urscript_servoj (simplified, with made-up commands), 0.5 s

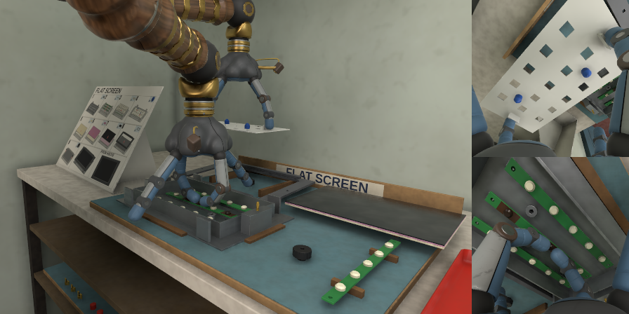R joints -2 10 -36 75 5 -82 -58, 528 29 806, 2 0 -100, -8 100 0, 9, tips 0 -14 162, 146 0 157, 0 14 163, -146 0 157. L joints -7 30 2 65 -1 -95 99, 756 177 958, 0 0 -100, 8 -100 0, 195, tips 0 112 177, 140 0 161, 0 -117 174, -139 0 161. Torso joints 639. Camera 145 -500 1026, 66 73 -18, 75 -67 2
right: servoj([-0.0375, 0.1799, -0.6315, 1.3009, 0.0931, -1.4255, -1.0040])
right: rq_move(243)
right: set_thumb([0.000, -0.014, 0.162])
right: set_index([0.146, 0.000, 0.157])
right: set_middle([0.000, 0.014, 0.163])
right: set_ring([-0.146, 0.000, 0.157])
left: servoj([-0.1203, 0.5223, 0.0435, 1.1343, -0.0210, -1.6511, 1.7273])
left: rq_move(0)
left: set_thumb([0.000, 0.112, 0.177])
left: set_index([0.140, 0.000, 0.161])
left: set_middle([0.000, -0.117, 0.174])
left: set_ring([-0.139, 0.000, 0.161])
set_torso([0.639])

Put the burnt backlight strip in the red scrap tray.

right: servoj([-0.0374, 0.1798, -0.6315, 1.2993, 0.0937, -1.4236, -1.0045])
right: rq_move(255)
right: set_thumb([0.000, -0.010, 0.160])
right: set_index([0.141, 0.000, 0.161])
right: set_middle([0.000, 0.008, 0.160])
right: set_ring([-0.141, 0.000, 0.161])
left: rq_move(1)
left: set_thumb([0.000, 0.095, 0.182])
left: set_middle([0.000, -0.096, 0.181])
